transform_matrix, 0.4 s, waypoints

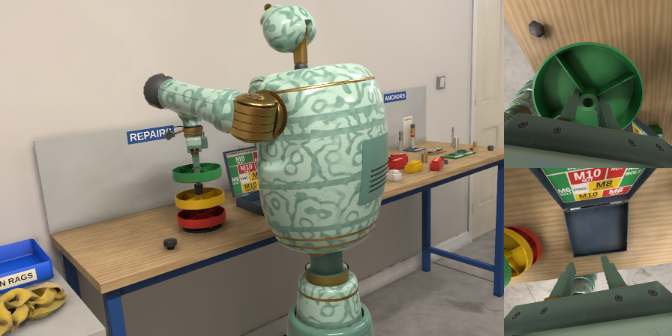R 381 -274 242, 0 0 -100, -26 -97 0, 48. L 485 -13 199, 0 0 -100, 66 -75 0, 31. Base. Camera -601 1148 532, 58 -79 -21, -81 -58 -8
right matrix: 0.966 -0.258 -0.001 0.381 -0.258 -0.966 -0.004 -0.274 0.000 0.004 -1.000 0.242; gripper: 0.048
left matrix: 0.751 0.660 0.000 0.485 0.660 -0.751 -0.002 -0.013 -0.001 0.001 -1.000 0.199; gripper: 0.031
base: 0.000 0.000 0.000

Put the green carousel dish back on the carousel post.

left matrix: 0.751 0.660 0.001 0.484 0.660 -0.751 -0.002 -0.013 0.000 0.002 -1.000 0.176; gripper: 0.000
